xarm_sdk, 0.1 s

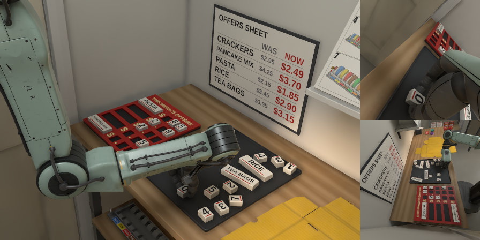R 431 88 25, 12 6 -99, -34 94 2, 11, tips 19 34 149, 21 77 151, 8 52 89, -13 48 79. Camera 100 -685 775, 32 78 -53, 93 -36 2
arm.set_servo_cartesian([430.9, 88.5, 25.3, 178.9, 7.9, -160.3])
arm.set_gripper_position(83)
arm.move_thumb(19.3, 34.0, 148.7)
arm.move_index(20.8, 76.6, 150.8)
arm.move_middle(8.1, 52.3, 89.2)
arm.move_ring(-13.5, 48.4, 79.5)

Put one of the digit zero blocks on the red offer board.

arm.set_servo_cartesian([431.0, 88.5, 30.2, 178.9, 7.9, -160.3])
arm.set_gripper_position(70)
arm.move_thumb(19.3, 35.0, 148.7)
arm.move_index(20.7, 74.0, 149.6)
arm.move_middle(8.0, 52.3, 88.9)
arm.move_ring(-13.5, 48.4, 78.5)
